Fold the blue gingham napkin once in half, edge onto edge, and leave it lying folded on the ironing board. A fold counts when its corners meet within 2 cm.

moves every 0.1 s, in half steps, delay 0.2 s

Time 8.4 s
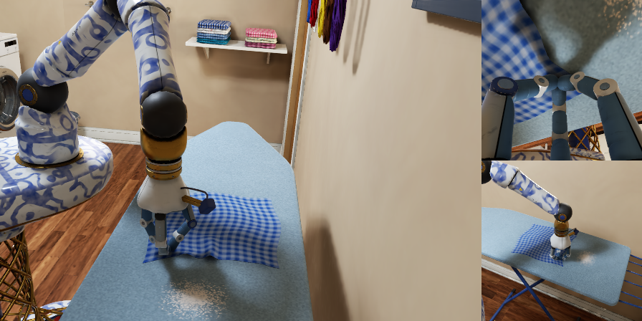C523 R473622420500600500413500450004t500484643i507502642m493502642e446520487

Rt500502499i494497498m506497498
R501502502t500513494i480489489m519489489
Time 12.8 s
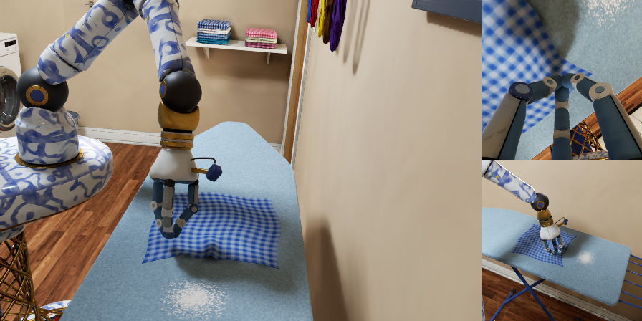C523 R475616425498594466410483460000t500493647i507504648m494504648e445515510

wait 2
R499500498503500501500
R498498496504500500500t500502498i497498497m502498497
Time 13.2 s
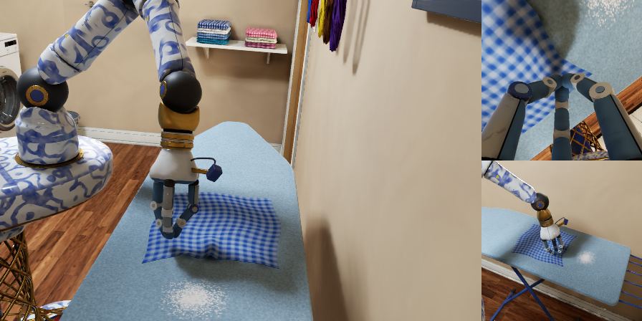C523 R475616425498594466410483460000t500493647i507503647m494504648e446516510

R499498494506500499500t500499499i500500498m499499498
R498496492509498500500t500492499i507504499m492504499
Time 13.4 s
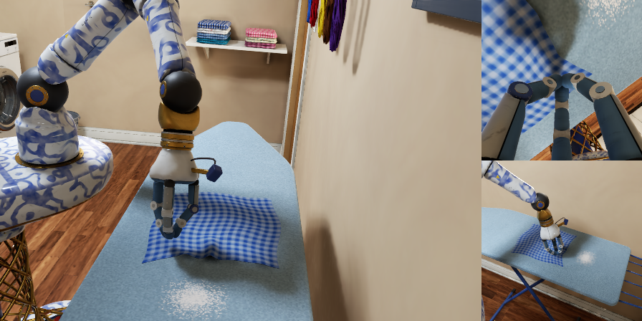C523 R475616425497594467410483460000t500493647i507503647m494504648e446516509

R498496492511496499500t500496500i504502500m496501500
R498496490511498499500t500492500i507504500m493504500
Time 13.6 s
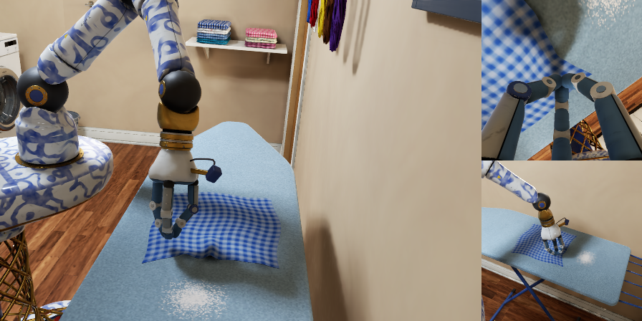C523 R475615424497595469410484460000t500492646i507504647m493504647e445515508

R498496492511498499500t500496500m496502500
R498496492511498499500t500491500i508504500m492505500
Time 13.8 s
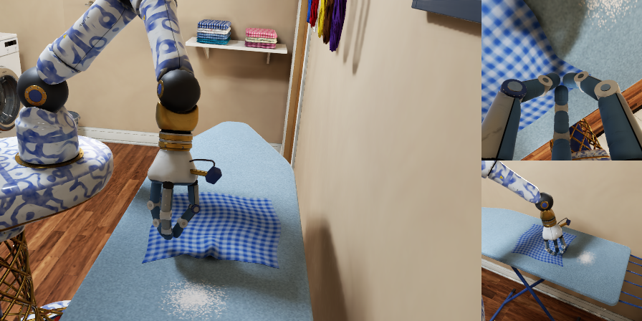C523 R474615424498596473410486458008t500488646i510506646m489506646e445515505

R496496491509498500500t500497500i503502500m497502500
R498498492509496500500t500493500i506504500m494504500
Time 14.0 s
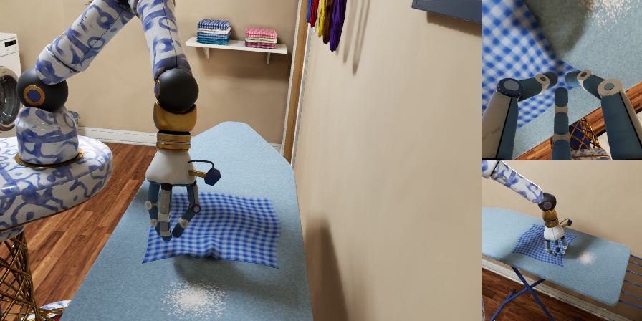C523 R474615423498597477410488457014t500484646i513507646m487507646e444515502

R498498492511496499500t500497500i503502500m497502500
R498496490511498499500t500492500i507504500m493505500
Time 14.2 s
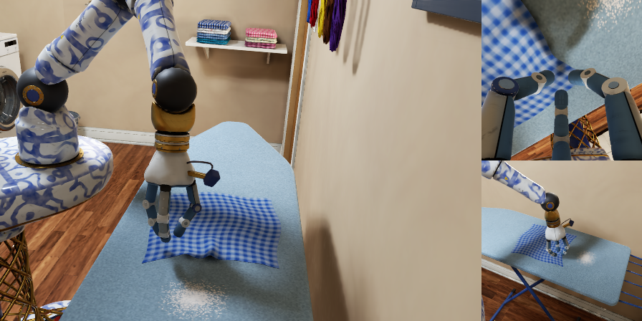C523 R474614422498598480411490456023t500480646i517509646m483509646e444515500

R498496492511498499500t500497500i503502500m497502500
R498496492511498499500t500493500i506504500m494504500
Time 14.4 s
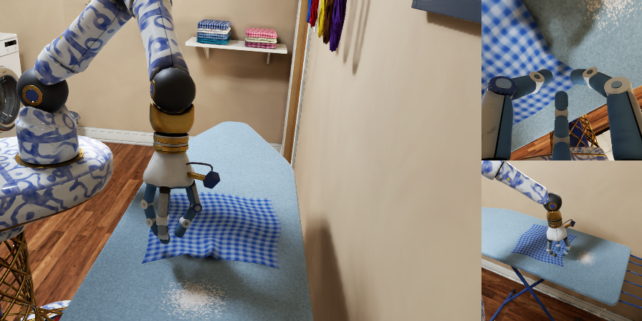C523 R474614421499599484412491454028t500478646i519511646m481510646e444515497

R498496490511498499500t500497500i503502500m497502500
R496498491511498499500t500492500i507504500m493504500
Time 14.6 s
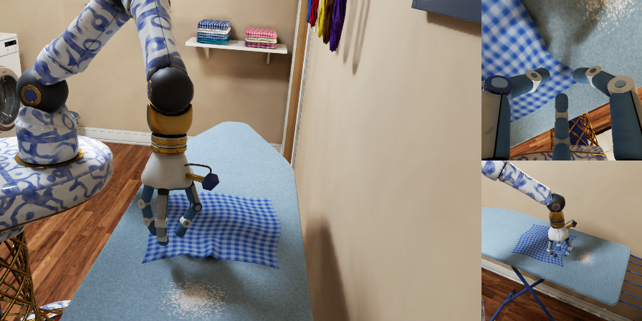C523 R474614420499599488412493453035t500474646i522512646m478513646e444516495

R498498492509496500500t500497500i503502500m497502500
R499498494508498498500t500493500i507504500m493504500
